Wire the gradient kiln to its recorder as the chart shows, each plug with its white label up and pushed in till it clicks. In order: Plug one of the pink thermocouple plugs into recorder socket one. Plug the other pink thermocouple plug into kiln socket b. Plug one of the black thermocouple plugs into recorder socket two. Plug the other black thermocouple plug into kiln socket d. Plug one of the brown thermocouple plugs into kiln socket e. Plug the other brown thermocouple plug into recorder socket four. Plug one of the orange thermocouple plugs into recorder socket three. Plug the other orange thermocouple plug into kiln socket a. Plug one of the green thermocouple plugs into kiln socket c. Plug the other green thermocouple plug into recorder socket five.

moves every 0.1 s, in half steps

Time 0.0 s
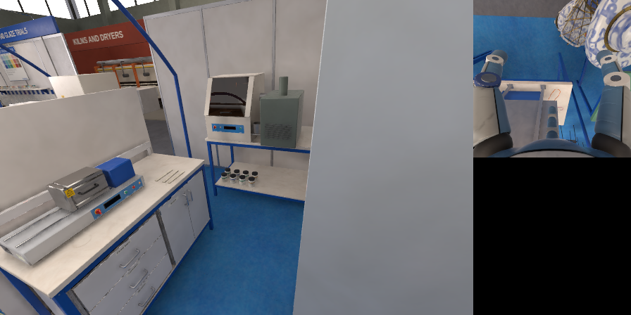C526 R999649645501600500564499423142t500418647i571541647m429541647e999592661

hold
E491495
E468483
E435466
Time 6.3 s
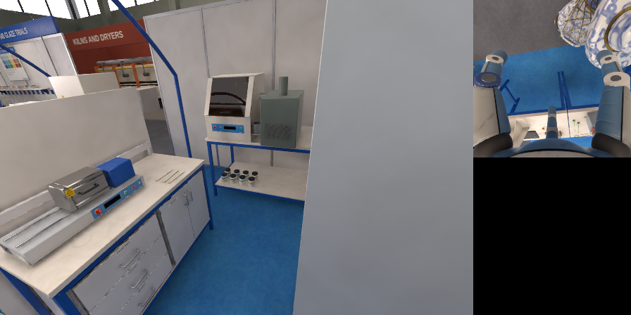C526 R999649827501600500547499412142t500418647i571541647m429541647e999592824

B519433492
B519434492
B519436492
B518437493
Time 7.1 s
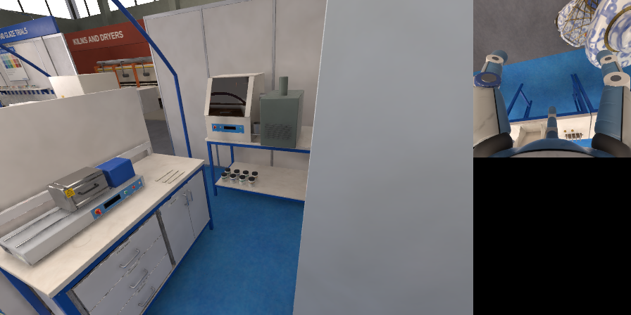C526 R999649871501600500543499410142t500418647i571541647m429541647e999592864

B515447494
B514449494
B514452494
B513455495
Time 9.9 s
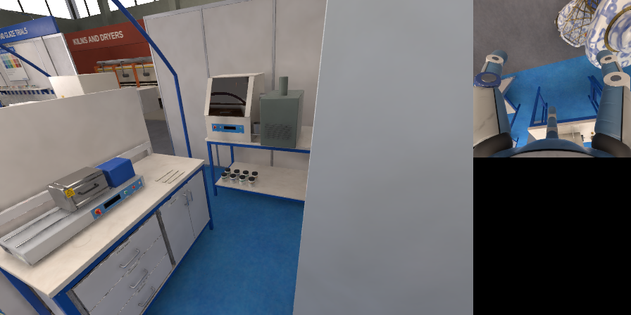C526 R999649927501600500539499408142t500418647i571541647m429541647e999592919

B522474501
B523471501
B525468501
B527466501
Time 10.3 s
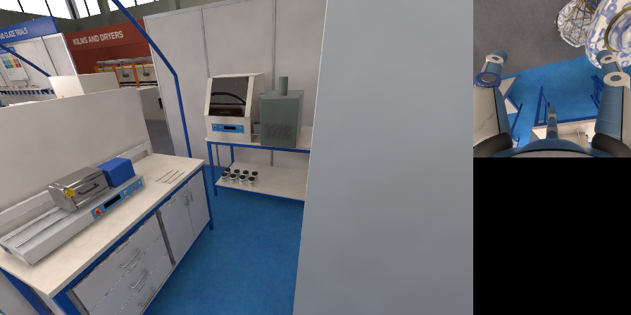C526 R999649934501600500539499408142t500418647i571541647m429541647e999592926

B529464501
B530461501
B532459501
B534457502
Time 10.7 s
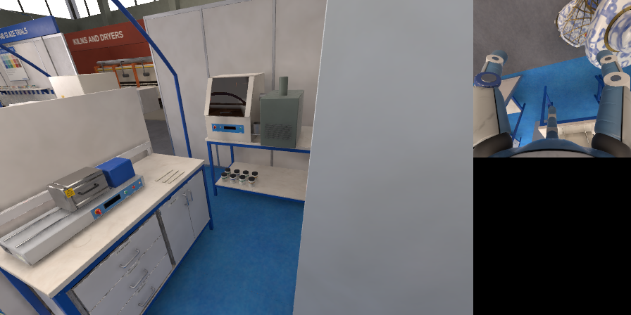C526 R999649944501600500540499408142t500418647i571541647m429541647e999592936

B536455502
B537454502
B538452501
B539450501
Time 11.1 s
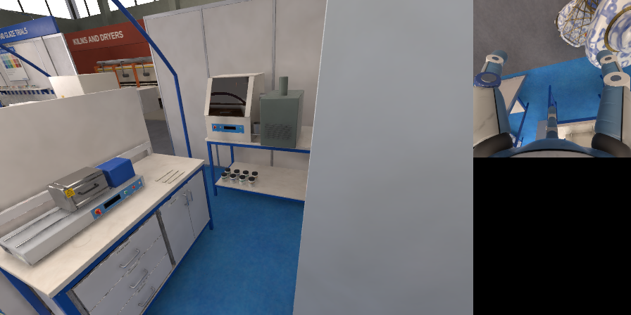C526 R999649955501600500540500408142t500418647i571541647m429541647e999592947

B541448502
B542447502
B543446502
B544445502
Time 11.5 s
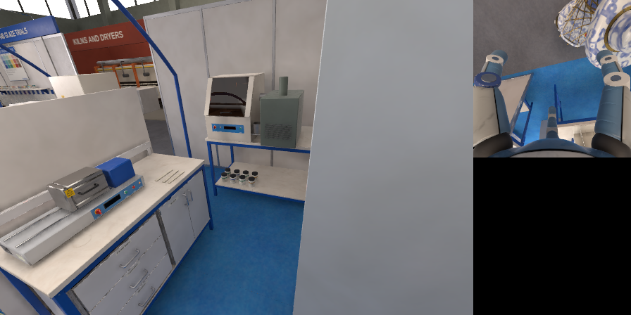C526 R999649969501600500541499409142t500418647i571541647m429541647e999592961

B545444502
B545442502
B546441502
B547440502
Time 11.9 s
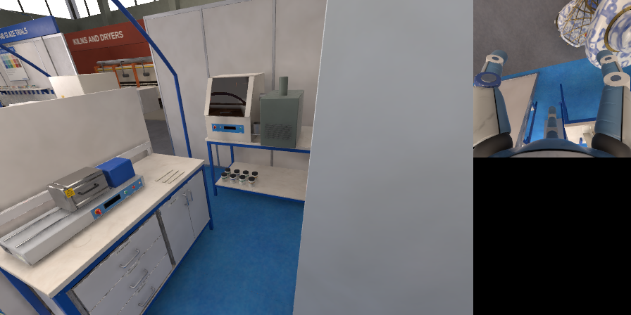C526 R999649983501600500541499409142t500418647i571541647m429541647e999592975

B548440502
B549439502
B548439502
B548439502
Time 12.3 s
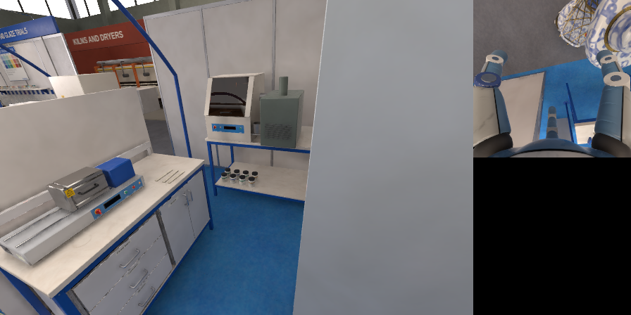C526 R970649997501600500542499409142t500418647i571541647m429541647e999592990

B549439502
B549438502
B549438502
B549439502
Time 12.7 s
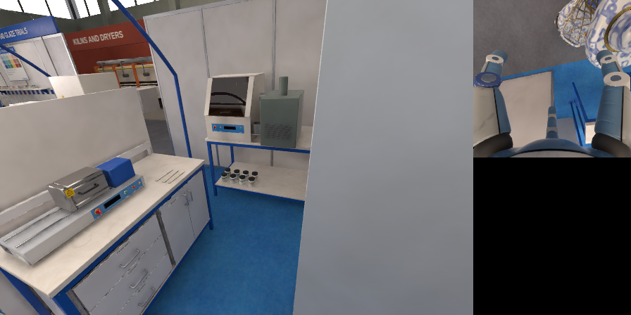C526 R940649999501600500542499409142t500418647i571541647m429541647e999592999

B549439502
B548439502
B547440502
B547441502
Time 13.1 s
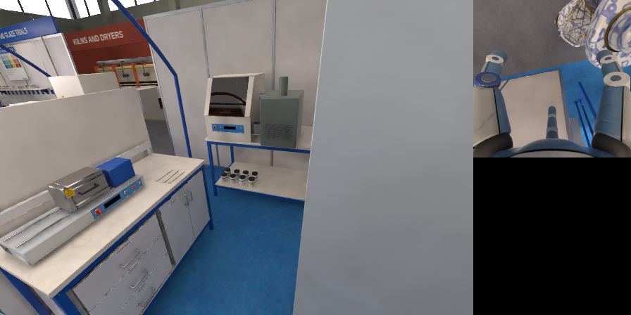C526 R910649999501600500543499410142t500418647i571541647m429541647e994592999

B547442502
B546442502
B545443502
B544444502
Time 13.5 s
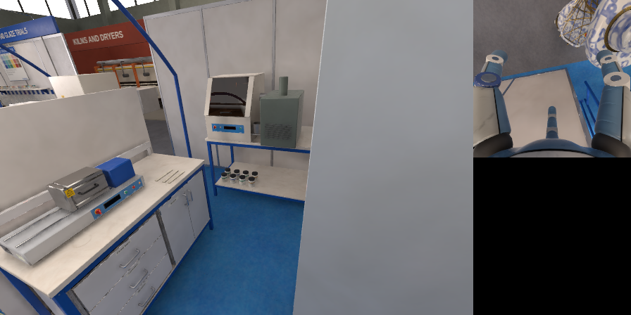C526 R882649999501600500543499410142t500418647i571541647m429541647e966592999

B543445502
B542447502
B541449501
B540450501
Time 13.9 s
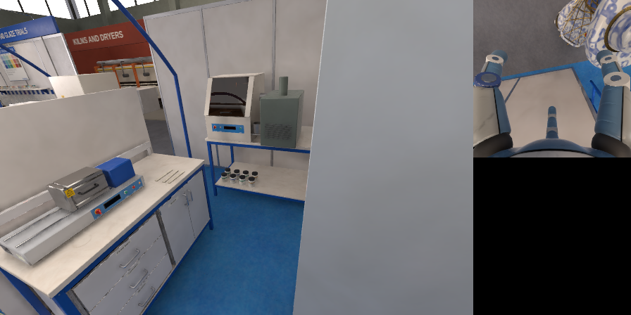C526 R856649999501600500544499410142t500418647i571541647m429541647e939592999

B538452502
B537454502
B535455501
B534457501
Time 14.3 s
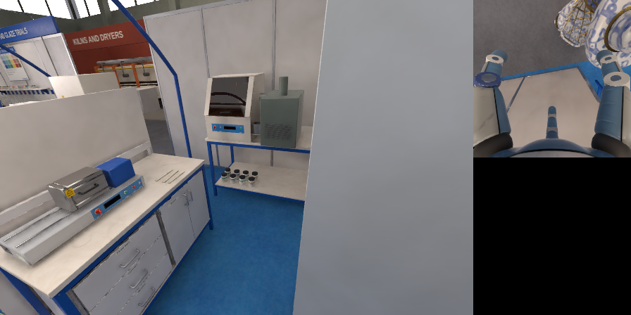C526 R833649999501600500544499410142t500418647i571541647m429541647e916592999

B532459502
B531461502
B529463501
B527466501
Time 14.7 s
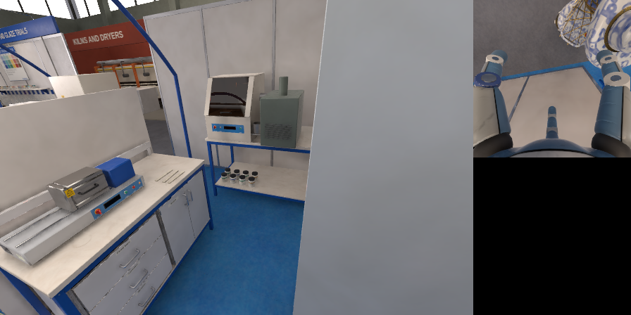C526 R814649999501600500545499410142t500418647i571541647m429541647e897592999

B525469501
B523471501
B521473501
B520475501
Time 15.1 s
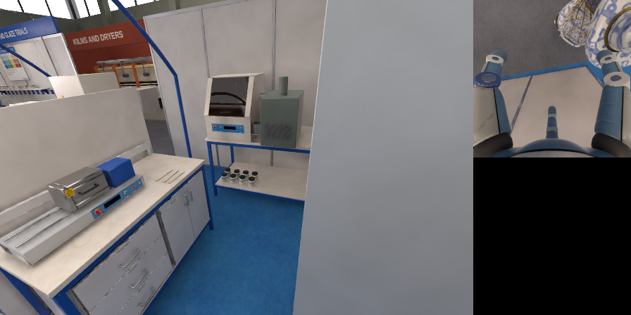C526 R800649999501600500545499411142t500418647i571541647m429541647e882592999

B518478500
B515481500
B513483501
B511486501
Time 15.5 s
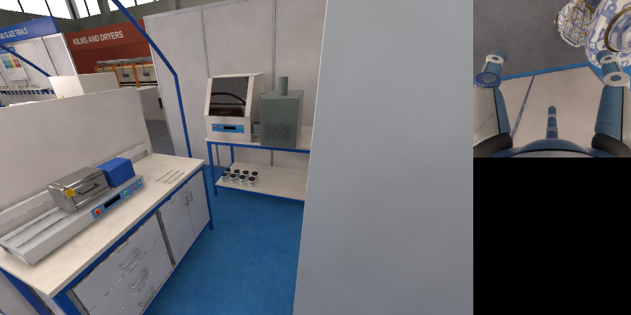C526 R792649999501600500545499411142t500418647i571541647m429541647e872592999

B509488500
B507491500
B505494500
hold
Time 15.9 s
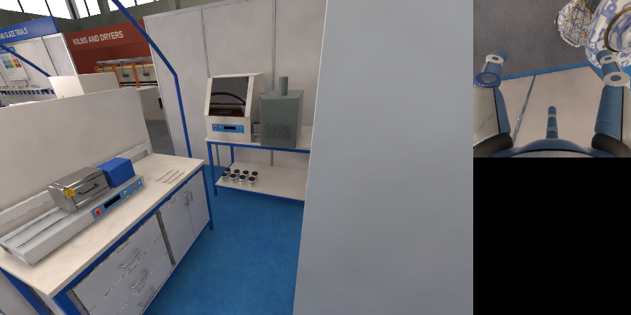C526 R787649999501600500545499411142t500418647i571541647m429541647e868592999

B501498500
B503496500
B507493501
B511489501
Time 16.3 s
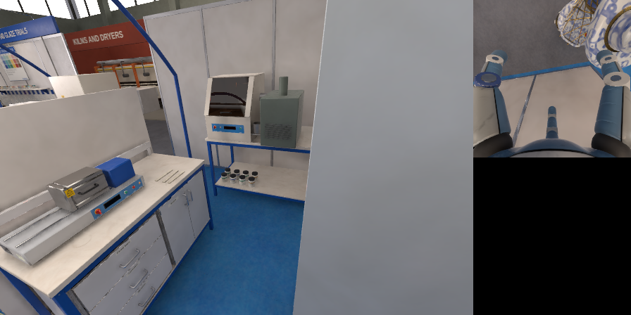C526 R784649999501600500545499411142t500418647i571541647m429541647e866592999

B514485500
B517481500
B520477500
B524473501
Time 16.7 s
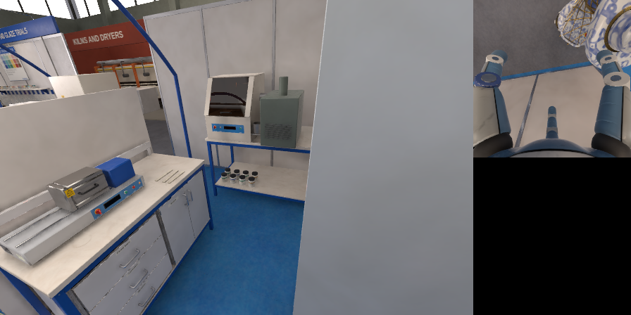C526 R774649999501600500545500411142t500418647i571541647m429541647e856592999

B528470501
B531467501
B533463501
B536460501
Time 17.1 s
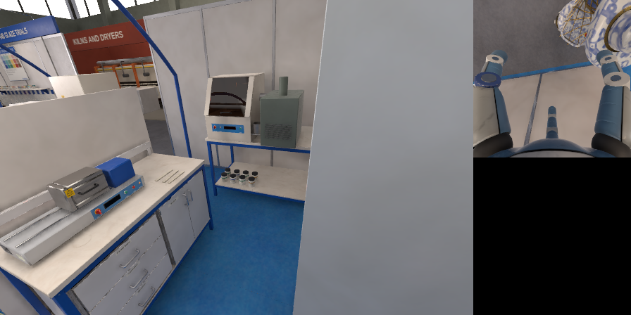C526 R755649999501600500545500411142t500418647i571541647m429541647e838592999

B538457501
B541454501
B543452501
B545451501
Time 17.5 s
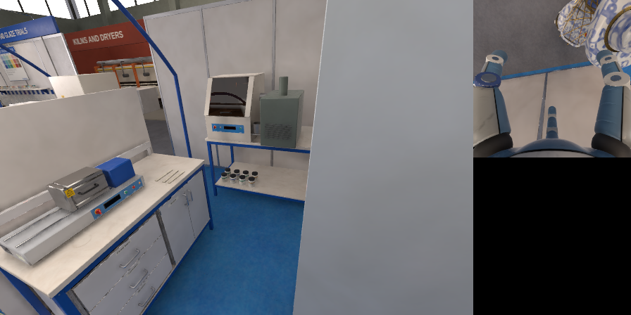C526 R730649999501600500546499411142t500418647i571541647m429541647e814592999

B547449501
B549447501
B550445501
B550444501
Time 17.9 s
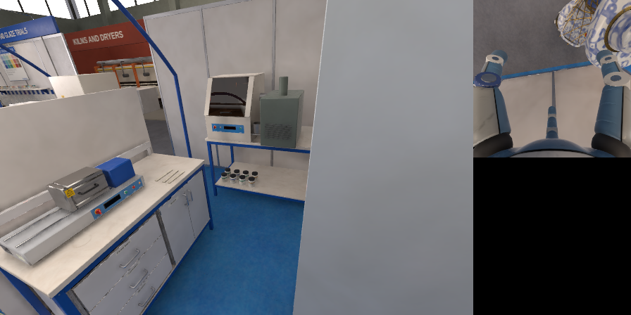C526 R701649999501600500546499411142t500418647i571541647m429541647e785592999

B550444501
B551444502
B552443502
B552443501
